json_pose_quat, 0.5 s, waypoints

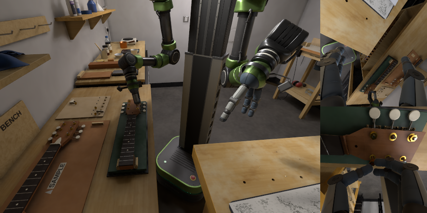R 351 -185 75, -8 8 -99, -66 -75 -1, 1, tips 0 -10 129, 12 9 131, -12 6 130. L 441 324 273, 27 -9 -96, 91 -31 29, 126, tips 0 75 145, 12 -74 147, -12 -74 147. Base. Camera 880 360 557, -67 -49 -56, -58 81 -2
{"right": {"position": [0.351, -0.185, 0.075], "rotation": [0.024, -0.934, 0.352, 0.054], "gripper": 0.001, "thumb": [0.000, -0.010, 0.129], "index": [0.012, 0.009, 0.131], "middle": [-0.012, 0.006, 0.130]}, "left": {"position": [0.441, 0.324, 0.273], "rotation": [0.119, 0.803, 0.577, 0.084], "gripper": 0.126, "thumb": [0.000, 0.075, 0.145], "index": [0.012, -0.074, 0.147], "middle": [-0.012, -0.074, 0.147]}, "base": [0.000, 0.000, 0.000]}

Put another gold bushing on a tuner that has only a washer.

{"right": {"position": [0.352, -0.186, 0.072], "gripper": 0.000, "thumb": [0.000, -0.008, 0.129], "index": [0.012, 0.004, 0.128]}}
